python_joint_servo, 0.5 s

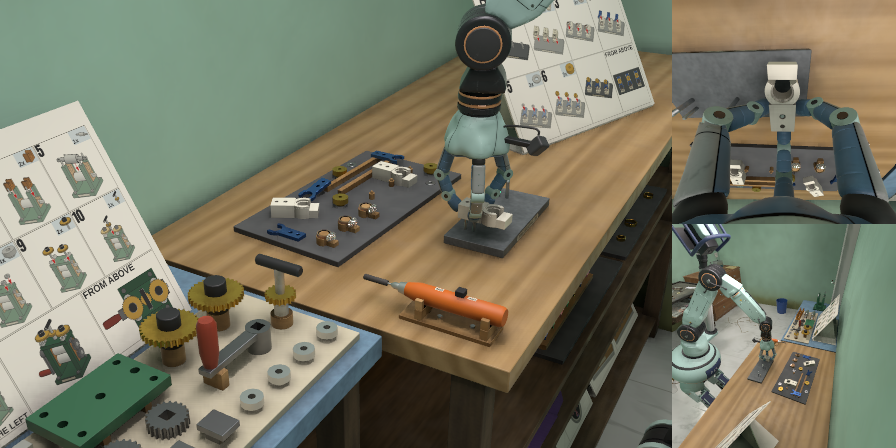R joints -16 18 116 -6 36 -38, 396 114 57, 1 -2 -100, 52 85 -1, 29, tips 0 -24 146, 19 10 146, -19 11 146. Torso joints 225. Base. Camera -14 1125 584, 48 -75 -46, -85 -53 -2
arm.servo_j([-0.280, 0.316, 2.021, -0.111, 0.633, -0.659])
arm.gripper.move(0.029)
arm.move_thumb(0.000, -0.024, 0.146)
arm.move_index(0.019, 0.010, 0.146)
arm.move_middle(-0.019, 0.011, 0.146)
torso.move(0.225)
base.move(0.000, 0.000, 0.000)

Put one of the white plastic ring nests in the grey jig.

arm.servo_j([-0.278, 0.341, 2.027, -0.115, 0.602, -0.676])
arm.gripper.move(0.014)
arm.move_thumb(0.000, -0.016, 0.143)
arm.move_index(0.010, 0.003, 0.142)
arm.move_middle(-0.011, 0.005, 0.142)
